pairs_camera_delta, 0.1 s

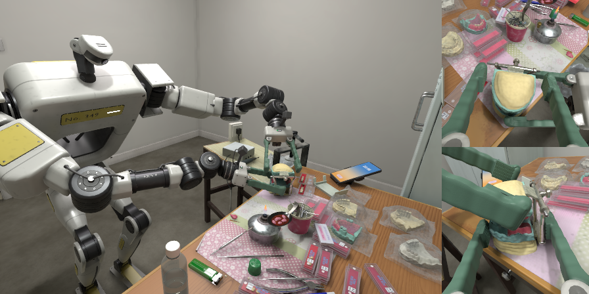R 199 125 845, 97 25 7, -3 37 -93, 85. L 209 69 819, -2 83 -55, -100 -2 1, 92. Camera 453, 1 -93 -37

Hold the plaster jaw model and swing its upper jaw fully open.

R: position x=+1 y=+0 z=-1 rotation rx=-0.1 ry=+0.1 rz=+0.1 grip=-4 | L: position x=+0 y=+0 z=+0
